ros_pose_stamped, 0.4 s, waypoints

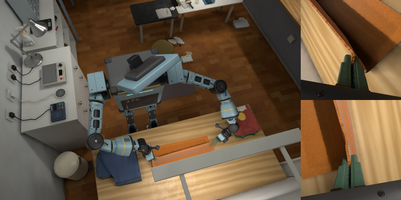R 456 16 894, 36 36 -86, 92 0 38, 3. L 456 469 887, 26 -65 -71, -25 66 -70, 3. Base. Camera 704 -69 2414, -43 10 -90, 23 97 -1
right_pose: {position: {x: 0.4560, y: 0.0155, z: 0.8939}, orientation: {x: 0.656, y: 0.708, z: 0.262, w: 0.010}}
right_gripper: {position: 0.0028}
left_pose: {position: {x: 0.4563, y: 0.4685, z: 0.8870}, orientation: {x: -0.168, y: 0.909, z: -0.373, w: 0.075}}
left_gripper: {position: 0.0028}
base: {forward: 0.0000, left: 0.0000, turn_left: 0.000}

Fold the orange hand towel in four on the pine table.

right_pose: {position: {x: 0.4366, y: 0.0146, z: 0.8747}, orientation: {x: 0.644, y: 0.705, z: 0.292, w: 0.051}}
right_gripper: {position: 0.0000}
left_pose: {position: {x: 0.4363, y: 0.4689, z: 0.8687}, orientation: {x: -0.203, y: 0.902, z: -0.373, w: 0.082}}
left_gripper: {position: 0.0004}
base: {forward: 0.0001, left: -0.0001, turn_left: 0.000}
